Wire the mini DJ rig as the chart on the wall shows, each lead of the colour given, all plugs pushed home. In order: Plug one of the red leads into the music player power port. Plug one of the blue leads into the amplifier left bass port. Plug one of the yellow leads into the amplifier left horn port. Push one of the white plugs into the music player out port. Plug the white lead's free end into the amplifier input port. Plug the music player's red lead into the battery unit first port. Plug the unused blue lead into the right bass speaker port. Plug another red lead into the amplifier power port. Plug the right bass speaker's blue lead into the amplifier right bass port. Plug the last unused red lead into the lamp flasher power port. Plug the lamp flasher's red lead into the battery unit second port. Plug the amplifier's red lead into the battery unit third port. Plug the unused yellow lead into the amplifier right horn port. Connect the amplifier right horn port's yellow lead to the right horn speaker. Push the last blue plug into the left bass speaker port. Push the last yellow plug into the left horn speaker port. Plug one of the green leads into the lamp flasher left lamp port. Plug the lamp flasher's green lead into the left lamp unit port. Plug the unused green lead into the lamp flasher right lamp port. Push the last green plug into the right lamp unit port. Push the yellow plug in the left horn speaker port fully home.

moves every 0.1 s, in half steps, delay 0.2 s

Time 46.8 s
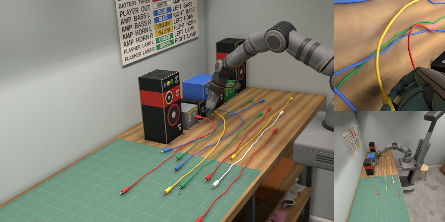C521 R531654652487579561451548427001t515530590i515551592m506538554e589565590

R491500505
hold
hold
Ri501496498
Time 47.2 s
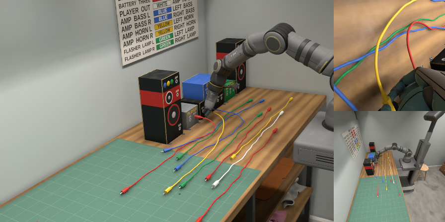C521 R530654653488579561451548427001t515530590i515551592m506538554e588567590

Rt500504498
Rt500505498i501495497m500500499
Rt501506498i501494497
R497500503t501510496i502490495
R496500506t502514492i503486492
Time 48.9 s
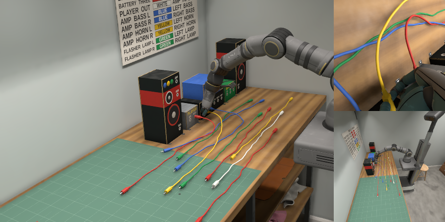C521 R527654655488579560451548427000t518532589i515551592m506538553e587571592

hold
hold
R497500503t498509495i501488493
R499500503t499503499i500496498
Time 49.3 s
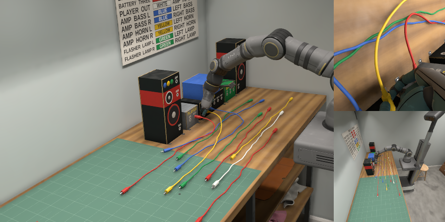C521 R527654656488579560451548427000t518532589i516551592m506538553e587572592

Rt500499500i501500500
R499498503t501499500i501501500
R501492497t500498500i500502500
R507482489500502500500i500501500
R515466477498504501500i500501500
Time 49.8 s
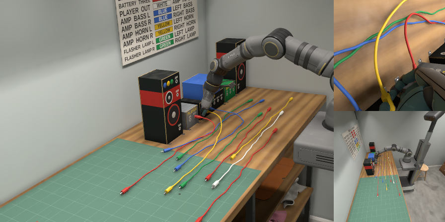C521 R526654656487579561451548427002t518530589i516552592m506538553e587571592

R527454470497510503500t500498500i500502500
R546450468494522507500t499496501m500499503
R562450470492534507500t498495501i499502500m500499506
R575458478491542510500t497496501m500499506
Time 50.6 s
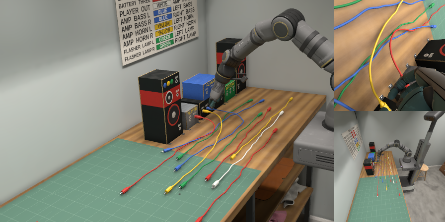C521 R539643649496581559433542438009t515524590i515556592m506536559e594553584

R593488503492548514500m500500501
R594490505493546515500
R594492505496546517500
R593494508497546516500
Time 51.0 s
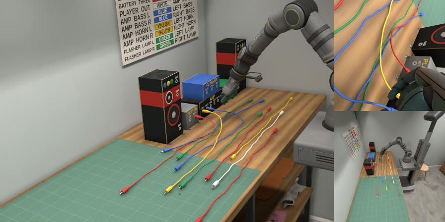C521 R553640649504583555416533456010t515523591i515556592m505536562e603545582

R593496508497548516500
R593500508497548516500
R593502510499548515500
R593504510501546515500
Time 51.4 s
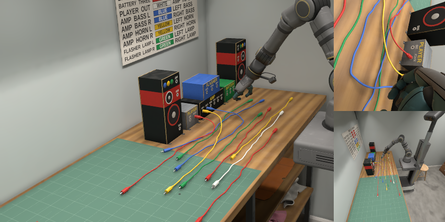C521 R568639649509585552405524478011t514523591i515556592m505536562e612540581

R593504510504546516500
R593506510504548516500
R593508510504548516500
R592512510506548515500
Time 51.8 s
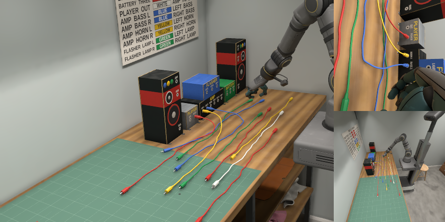C521 R583640651515586549401515504011t514523591i515556592m505536562e619537579

R592518510506548515500
R585526511508546514500
R577534512509544512500
R557540510508538510500
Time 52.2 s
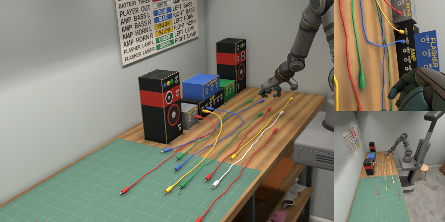C521 R598642652519586546405506529011t514523591i515556592m505536562e622536579

R537540507507532508500
R518530504
hold
R503506501
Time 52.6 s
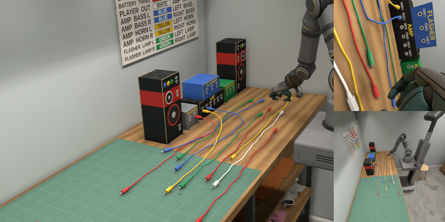C521 R608647653524586545413498549011t514523591i515556592m505536562e619538583

R501502502502502499500
hold
hold
hold
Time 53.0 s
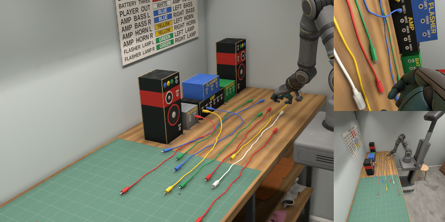C521 R609649654525586545415497553011t514523591i515556592m505536562e617540584

hold
R495514498
R492530495
R492546495
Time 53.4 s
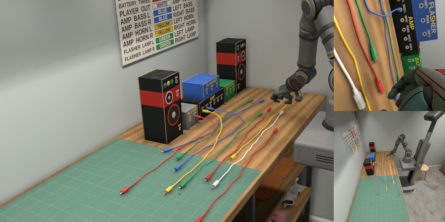C521 R610650654525585545416496554011t514523591i515556592m505536562e617540584

R492554496
R495548498
R499538498
R505524496
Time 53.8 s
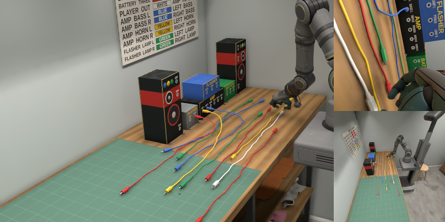C521 R608656653525585545416497554011t514523591i515556592m505536562e613543588

R512512493
R515504490
R517502489
R509504495
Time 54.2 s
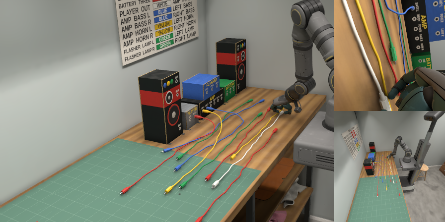C521 R609660652525585545416496554011t514523591i515556592m505536562e611547592

R499508503
R495508504
R495506504
hold
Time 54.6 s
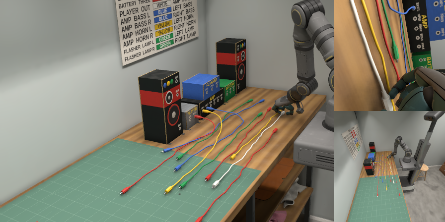C521 R610661652525585545416496554011t514523591i515556592m505536562e611547592

hold
hold
R495504504500502500500
R493508505t500503500i500497500
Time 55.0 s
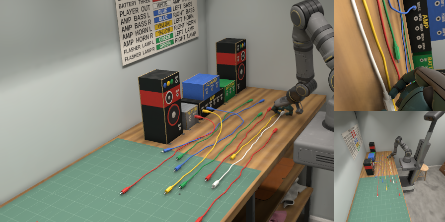C521 R610662652525585545416497554011t514523591i515556592m505536562e611548593

R493508505t500505500i500495500
Rt501505500i500495500
Ri500495500
Ri500495500
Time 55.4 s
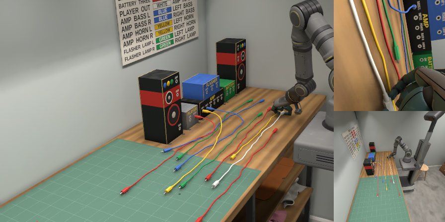C521 R609662652526585545416496554008t513525590i515554592m505536562e610548593

R500506500i501495500
Rt501501500i501495500
Rt501499499i500498499
Rt501503498i501495498m500500498
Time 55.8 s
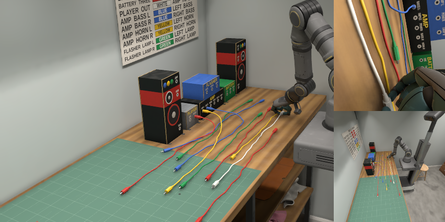C521 R609662653525585545416496554003t514528590i515550592m505536562e610548593

Rt501507497i501492496m500500497
hold
Rm500500497
R501504497m500500497
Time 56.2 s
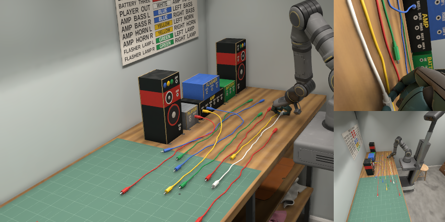C521 R609662653525585545416496554002t514528589i515549591m505536560e610549593

R501500497
R501494497m500500497
R499482496
R497470497i501493497m500500497
R496454495t501503499i501495499
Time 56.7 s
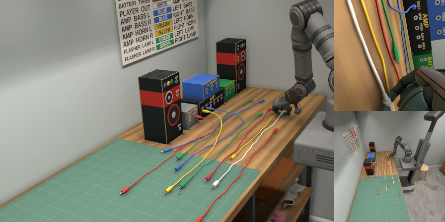C521 R609662652526586545416496554002t514528590i515549591m505536556e610548593

R496446495t501502499i501496499m500501498
R498446494m500501500
R496452495
R497468497
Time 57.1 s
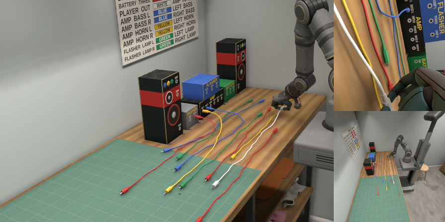C521 R608655651526585545416496554002t514528590i516548592m505537554e613544588

R497482499
hold
hold
hold
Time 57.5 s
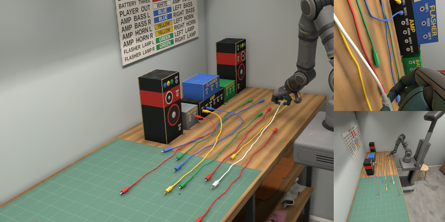C521 R608650651526585545416497554003t515527590i516548592m505537554e616539583

R493484498497494499500
R485468495497484497500
R468456489495472493500
R448452481495464491500
R429456476494458489500
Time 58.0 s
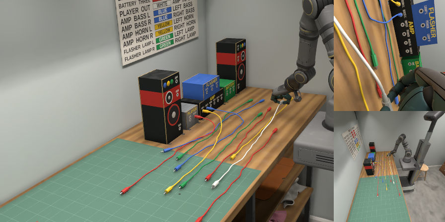C521 R607648651525586545415497552003t515527590i516548592m505537554e618538581

R417462472494454489500
R410470470495452487500t500504499
R407478469495452487500
R404484468497452486500
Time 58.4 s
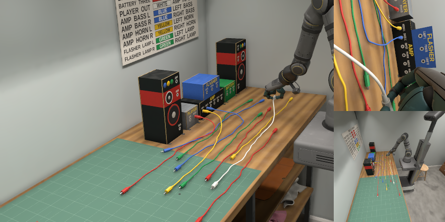C521 R597641647519586547406503533003t515527590i516548592m505537554e622534575

R404490466498452488500
R402494466498452488500
R402496466500452487500
R402500466500450487500
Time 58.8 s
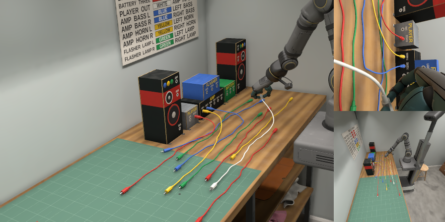C521 R582638642513586550401511507002t514528590i516548592m505537554e622533573

R402502466501450487500
R403506468501450487500
R403510468501452487500
R403512468504452488500t501504498i500496498
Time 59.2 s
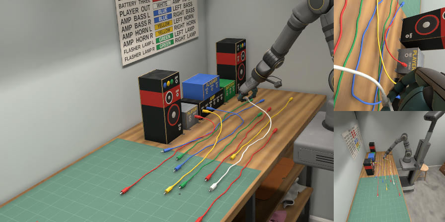C521 R566638637505585552404518480002t514528590i516548592m505537554e618535575

R403516470504452488500t501505497i500495497
R404520472507450489500t502506497i501495497m500500499
R404524472507450489500i501494496
R405528474507452489500t501507497i501493496
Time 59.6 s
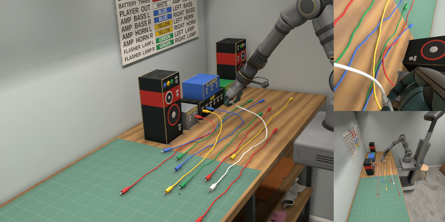C521 R551639632497584554414525456002t514528590i515548592m505537554e610538577

R406532478507452491500
R408540483507452491500t500508497
R411544491510452492500
R420548498508458493500
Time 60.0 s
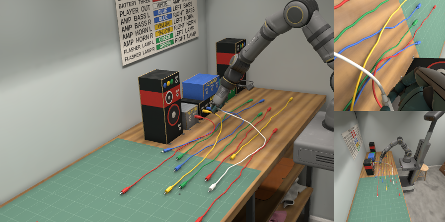C521 R535644627488583555430532436002t515528590i515548591m505537553e600545578

R433544504507468495500
R450538508
R466528511502490499500
hold
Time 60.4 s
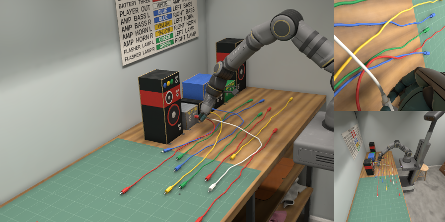C521 R522651627479581554449538423002t515528590i515548592m505537553e590555581

Rt501506497i501494497
Rt501504498i501496498
Rt501503499i501497499
Rt500503499m500500501
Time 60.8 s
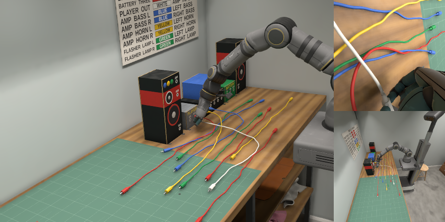C521 R517654628477581554452539421002t515528590i515548592m505537553e587560583

hold
Ri500497498
hold
hold
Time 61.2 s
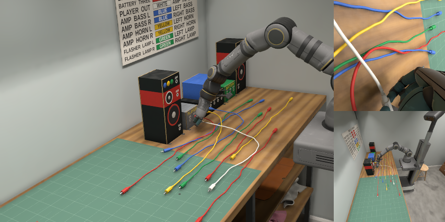C521 R517654628477581554452539421002t515528590i516548592m505537554e587560583

hold
R495498504499504498500
R491498505499506496500
R489498506
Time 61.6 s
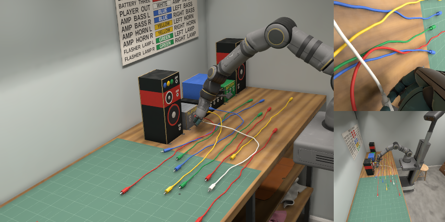C521 R517654628477581554452539421003t515528590i515548592m505537554e587560583

R491500505
R492498507
R494500507
R492500507
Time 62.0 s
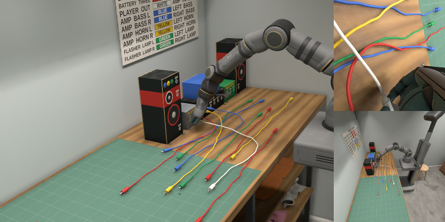C521 R516654629479582554451539422003t515528590i515548592m505537554e586562582

R491500505
hold
R497498503
hold
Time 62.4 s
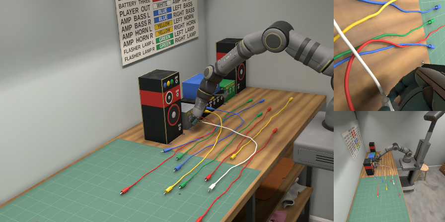C521 R514655629480582554451539422003t515528590i515548592m505537554e585563583

Rt500504498
Rt500505498i501495498
Rt500506497m500500499
R499500503t501510495i502491495
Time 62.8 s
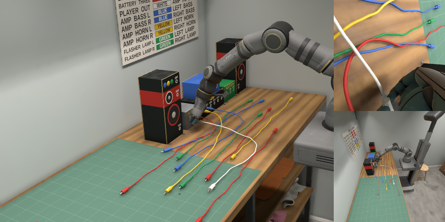C521 R514654630479582554451539422002t515528590i515548592m505537554e585564583

R496500506t502514492i503487492
R492500507t502515492i503486491
R491500510
R489498511
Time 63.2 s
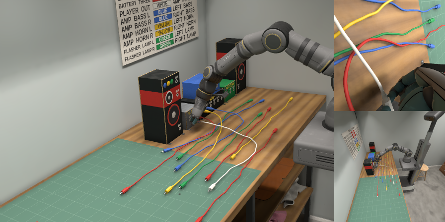C521 R514654630479582554451539422002t515528590i515548592m505537553e585564583

R489500511
R489498511
R487498511
R487498511
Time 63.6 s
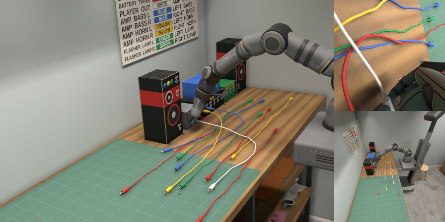C521 R513655631480582554451539422001t515529590i515548591m505537553e584565583

R486498514
hold
R487496511
hold
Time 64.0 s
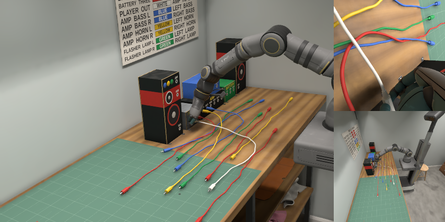C521 R512655631480582554451539422001t517530589i515549591m505537553e583567583

Rt498513494i503485491
hold
hold
R494496507t499516492i503483489
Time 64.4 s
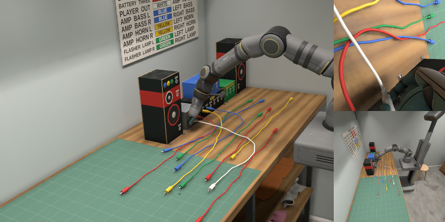C521 R511655632480582554451539422001t517530589i515548592m505537553e583568584

Rt499516491i503482488
R495496508
R495494508
Ri503482487
hold
R493494511
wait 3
